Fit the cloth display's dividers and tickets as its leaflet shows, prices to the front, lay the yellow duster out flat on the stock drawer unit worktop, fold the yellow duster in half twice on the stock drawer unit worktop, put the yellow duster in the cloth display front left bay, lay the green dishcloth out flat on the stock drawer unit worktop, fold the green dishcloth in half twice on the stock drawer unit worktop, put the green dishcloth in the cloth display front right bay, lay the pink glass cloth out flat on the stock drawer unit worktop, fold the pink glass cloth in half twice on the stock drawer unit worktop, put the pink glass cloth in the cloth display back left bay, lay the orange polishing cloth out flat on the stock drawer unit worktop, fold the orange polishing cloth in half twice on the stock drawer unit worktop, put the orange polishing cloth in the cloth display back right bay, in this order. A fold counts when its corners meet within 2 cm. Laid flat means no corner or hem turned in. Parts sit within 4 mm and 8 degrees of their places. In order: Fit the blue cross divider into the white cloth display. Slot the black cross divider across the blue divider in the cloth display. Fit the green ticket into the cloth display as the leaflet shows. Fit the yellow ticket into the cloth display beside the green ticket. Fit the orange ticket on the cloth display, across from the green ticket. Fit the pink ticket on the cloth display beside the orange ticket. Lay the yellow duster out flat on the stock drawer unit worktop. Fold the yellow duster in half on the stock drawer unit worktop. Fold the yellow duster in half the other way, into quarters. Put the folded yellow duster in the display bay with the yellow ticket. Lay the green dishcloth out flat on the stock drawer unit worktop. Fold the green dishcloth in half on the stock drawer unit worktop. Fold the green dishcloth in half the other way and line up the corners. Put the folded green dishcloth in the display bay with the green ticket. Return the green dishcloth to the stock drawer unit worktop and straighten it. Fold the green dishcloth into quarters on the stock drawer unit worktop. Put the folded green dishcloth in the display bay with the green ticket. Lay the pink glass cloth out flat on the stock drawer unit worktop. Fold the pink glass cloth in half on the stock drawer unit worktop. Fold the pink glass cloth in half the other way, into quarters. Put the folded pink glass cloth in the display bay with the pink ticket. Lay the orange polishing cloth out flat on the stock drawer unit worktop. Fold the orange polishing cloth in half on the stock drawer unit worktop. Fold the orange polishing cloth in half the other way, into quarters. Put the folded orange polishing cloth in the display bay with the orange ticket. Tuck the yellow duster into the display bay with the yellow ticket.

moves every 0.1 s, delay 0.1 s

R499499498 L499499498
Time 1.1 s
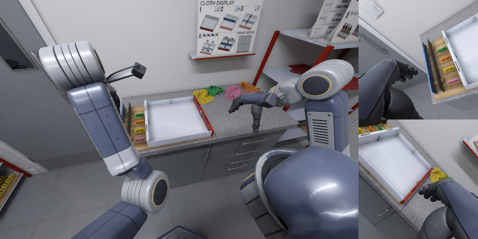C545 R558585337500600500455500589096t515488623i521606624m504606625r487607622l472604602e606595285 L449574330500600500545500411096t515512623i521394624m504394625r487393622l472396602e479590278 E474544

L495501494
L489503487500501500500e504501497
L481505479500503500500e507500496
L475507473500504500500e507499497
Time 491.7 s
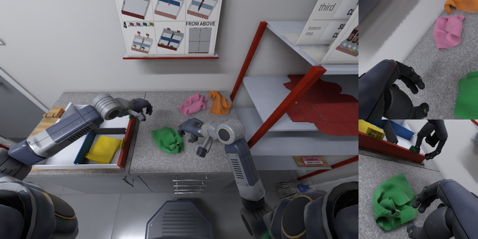C552 R507632327486598511428482567029t515525624i524569625m506569625r490540566l478539560e565633251 L460628354505599511456512411026t515473624i524432625m506432625r490460566l478461559e386586274 E500552

R490502498498513497500t500504500i500498500m500498500r500500499l501500499 L508501499500509501500i500501500m500501500
R490502498499513497500t500501500i500499500m500499500r500500499l501500500 L508501499500509501500m500501499
R490503499499514498500t500505499i500497499m500497499l500500499 L509502500499509500500t500499500i500501500
R491504499498514499500t500499500i500499500m500501500l500500501 L509503499499509500500t500501500e502494508
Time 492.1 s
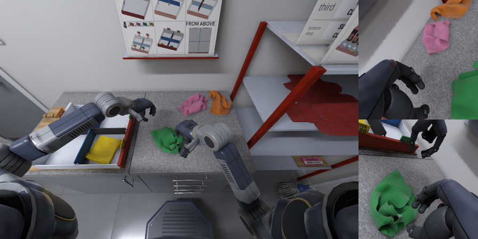C552 R503633326491599511440486579026t515527624i524568625m506567625r490540566l479539559e564633253 L462628354506599509445511417027t515474624i524432625m506433625r490460566l478461559e386584276 E500552

R493506499498514499500i500500501l500500501 L509504499500510500500t500496500i500502500m500502500r500500499
R494507498498514499500i500502501m500501501l501500500 L509504499500510500500t500499500i500501500m500500501
R494506498497514499500i499500500 L509504499500509500500t500495499i500503499m500502499
R494506499497514499500i500499499 L509504499500509501500t500501500i500501500m501500500
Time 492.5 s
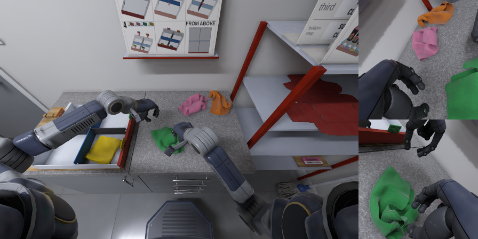C552 R500636326496600508461491592027t515526624i524568626m506568625r490540566l479539560e563632258 L467631354507599507432510427023t515472624i524434625m506434625r490460566l478461559e388583279 E500552

R494507500497514499500i500499500 L509505500499509501500i500499500m500499500
R494506500498513499500 L508505500499509500500t500502501m500499501
R496504499499510499500 L507504499500507500500
R497503498499507499500e499496511 L505502499500505500500
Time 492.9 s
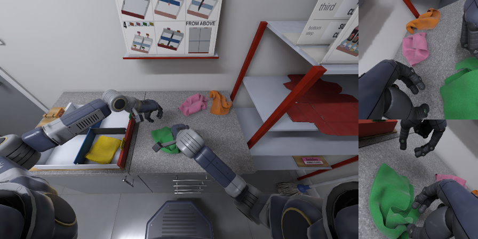C552 R497639326498600506478494597027t515526624i524567626m506568626r490540566l479539560e562631263 L470633354507600505424509435024t515473624i524434625m506433625r490460566l478461559e389583282 E500552

R499501498499504500500e501497508
hold
hold
hold
R501502499500501500500t500502500i500498500m500498500
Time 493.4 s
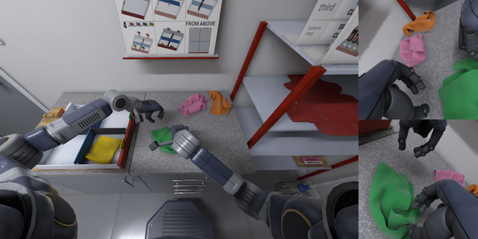C552 R497640326499600505483495598027t515526624i524567626m506568626r490540566l479539560e562630266 L470633354507600505422509438024t515473624i524433625m506434626r490460566l478461559e390584283 E500552

R501505499500503500500t500507499i500495499m500496499r500500499l500500499
R500508498499504500500t500502500i500498500m500498500r500501500l499500500
R500509498499505500500t501510498i499494499m500494498r500501498l500500498
R501510499499504500500t500499501i500500501m500499500r500500501l500500501
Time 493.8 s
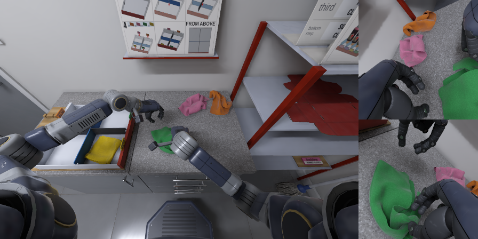C552 R497642326499600504487496599019t515530624i524564625m506565625r490540565l478539559e561631265 L470633354507600505422509438024t515473624i524433625m506434626r490460566l478461559e390584283 E500552

R501510499499503500500t500504499i500498499m500498499r500499500l501500500
R501510499t499496501i501502500m500502501r500500501l500500501
R501509499m500501501r500500501
R501507499
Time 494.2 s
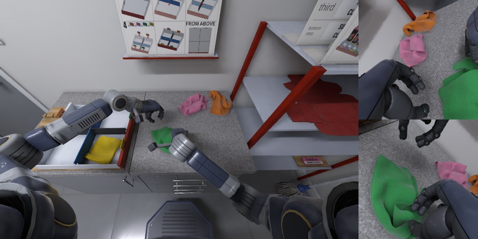C552 R497648326500600503491497600017t515531624i524563625m506563625r490540566l479539559e561631262 L470633354507600505422509438024t515473624i524433625m506434626r490460566l478461559e390584283 E500552

R500505499
hold
hold
hold
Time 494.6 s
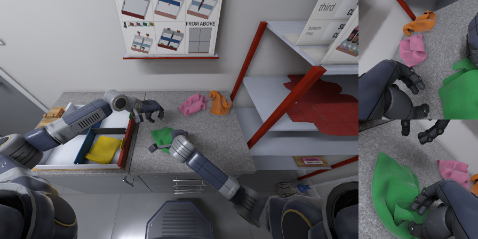C552 R497649326500600503491497600019t515530624i524564625m506564625r490540566l478539559e561632261 L470633354507600505422509438024t515473624i524433625m506434626r490460566l478461559e390584283 E500552

R501501498t501505499i499498500m500497499
R501502498t502519494i498491497m500490496r500500498l501500498
Rt504531487i498485495m499485493r500500497
R501500499t504530485i498485494m499485493r500500497l501500497
Rt503522488i498488495r500500497
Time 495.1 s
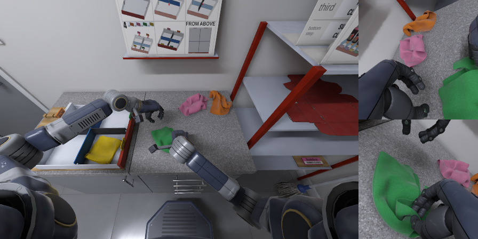C552 R497650325499600503491497600000t516545620i523557623m506555622r490540564l479539558e561632260 L470633354507600505422509438024t515473624i524433625m506434626r490460566l478461559e390584283 E500552

Ri498487495r500500497l501500497
Rt503522489i498486495m500489495r500500497
Rm500488495r500500497l500500498
Rt503523488i497485494m499487494r500500497l500500498
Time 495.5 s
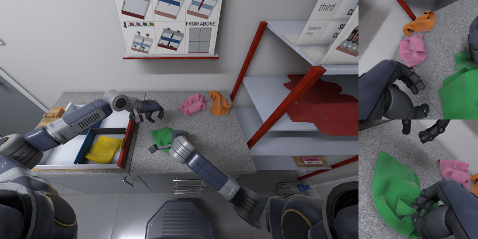C552 R497650325500600503491497600000t517545620i524557624m506555622r490540561l480539555e561632260 L470633354507600505422509438024t515473624i524433625m506434626r490460566l478461559e390584283 E500552

Rt502524487i496484494l500501498
Rt502525487m498486494r500501498l500501498
hold
Rt503526486i498483493m498486493l500501499
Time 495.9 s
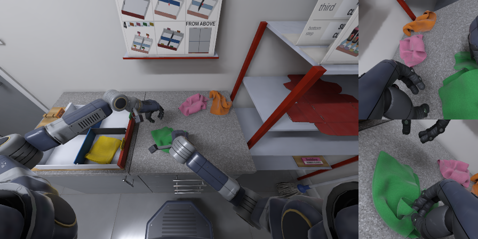C552 R497650325500600503491497600000t517545621i522557625m508553623r491540558l479540552e561632260 L470633354507600505422509438024t515473624i524433625m506434626r490460566l478461559e390584283 E500552

Rt502527485i498482492r499501499
Rl500501499
Rr499501499
R501499499501499500500r500502499
R503495499501497500500
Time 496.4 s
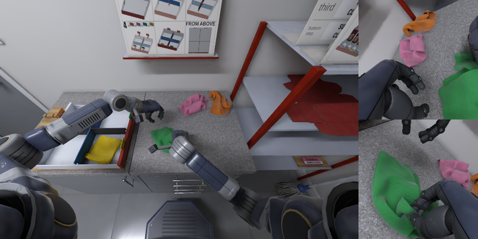C552 R497650325500600504490496599000t518545621i523556625m509553623r490542556l478541551e561632259 L470633354507600505422509438024t515473624i524433625m506434626r490460566l478461559e390584283 E500552

R506491499502495500500
R508488499502493500500
R510488499502491501500
R512490500502489501500
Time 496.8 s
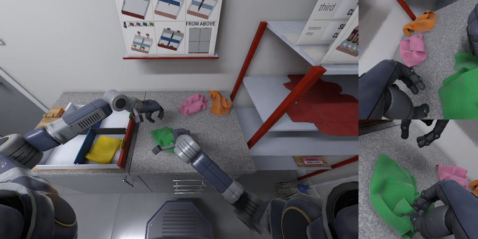C552 R499646326499600506482494598000t518545621i523556625m509552623r490543556l478541551e561632257 L470633354507600505422509438024t515473624i524433625m506434626r490460566l478461559e390584283 E500552

R514494501503489501500m496487493
R516496502503488501500t502527485
R517496502503487501500
R517496502503487501500
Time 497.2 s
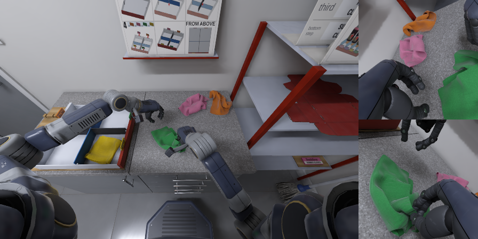C552 R506643327496599509463490592000t518545621i523557625m509551623r490543556l478541551e559634244 L470633355507600505422509438024t515473624i524433625m506434626r490460566l478461559e390584283 E500552

R516496502503489501500t502527485
R512497501502491501500
R508498500502494501500
Rt502527485
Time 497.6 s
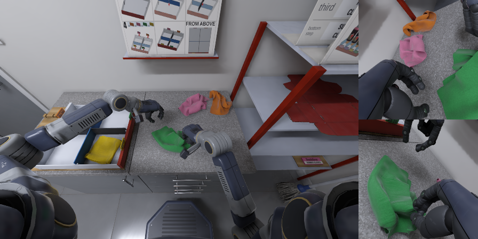C552 R511642328493599512451486586000t518546621i523557625m508551623r490543556l478541551e556634240 L470633355507600505422509438024t515473624i524433625m506434626r490460566l478461559e390584283 E500552

hold
Ri496481492
hold
Rm497488493
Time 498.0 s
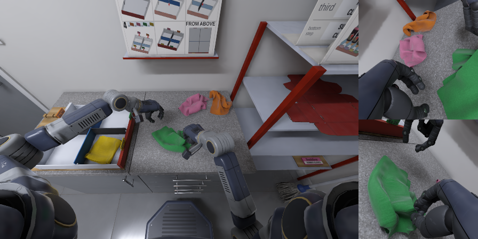C552 R511642328493599512450485586000t517546621i518557625m507549622r490543556l478541551e555634239 L470633355507600505422509438024t515473624i524433625m506434626r490460566l478461559e390584283 E500552

hold
Rm499490494
R501501499
hold
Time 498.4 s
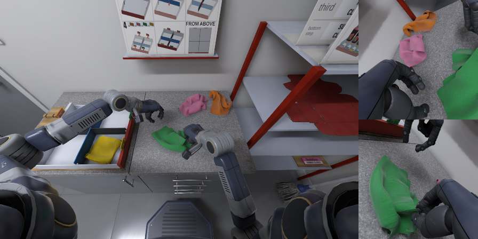C552 R511642328493599512450486586000t516546621i516557625m505548622r490543556l478541551e555634239 L470633355507600505422509438024t515473624i524433625m506434626r490460566l478461559e390584283 E500552

hold
hold
L504503498500500501500i500501500
L507507497499500502500
L511510496498499502500t500499500
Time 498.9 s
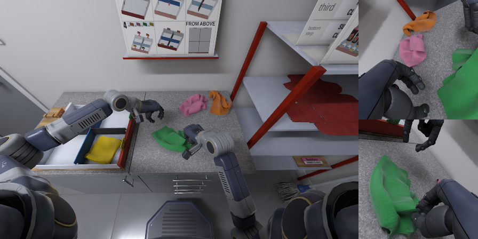C552 R511642328493599512451486586000t516546621i517557625m505548622r490543556l478541551e555634239 L471635354506600505422508438024t515473624i524434625m506434626r490460566l478461559e391584284 E500552

L513513496498498503500i500499500m500501500
L514514496498499503500i500501500e509500511
L513514496498499503500e509500511
L511514496499499502500i500501500e508503508
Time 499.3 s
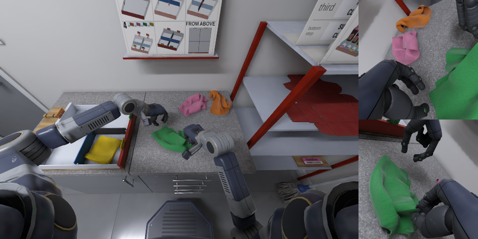C552 R511642328493599512451486586000t516546621i517557625m505548622r490543556l478541551e555634238 L476641353502600501423502436023t515472624i524434625m506434626r490460566l478461559e395585288 E500552

L509516496499499502500
R500499498 L505517497
L503517497
L502514498
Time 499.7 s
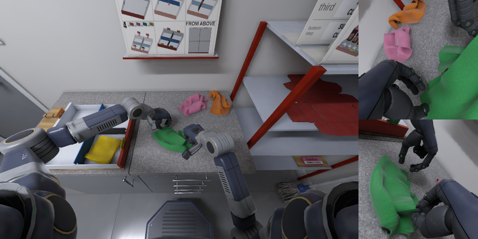C552 R511642328493599512451486586000t516546621i517557625m505548622r490543556l478541551e555634238 L479648352500600500424500435022t515472624i524435625m506434626r490460566l478461559e397588289 E500552

L501509499
L500505499
hold
hold
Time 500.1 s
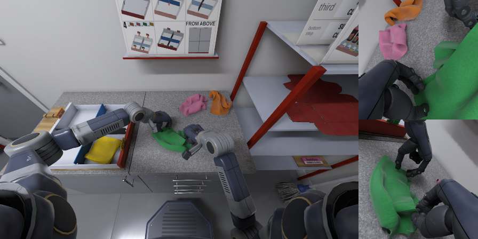C552 R511642328493599512451486586000t516546621i517557625m505548622r490543556l478541551e555634238 L480652352500600500424500435022t515472624i524435625m506434626r490460566l478461559e398589289 E500552

L501499499
hold
hold
hold
L501499499
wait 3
L501501499
L500504499
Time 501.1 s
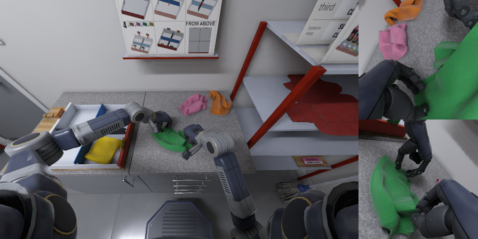C552 R511642328493599512451486586000t516546621i517557625m505548622r490543556l478541551e555634238 L480652352500600500424500435022t515472624i524435625m506434626r490460566l478461559e398589289 E500552

L500505499
L500503499
L501502499t500497499i500501500m500502499
L501502499t501486496i499506498m500507497r500499499l501500499
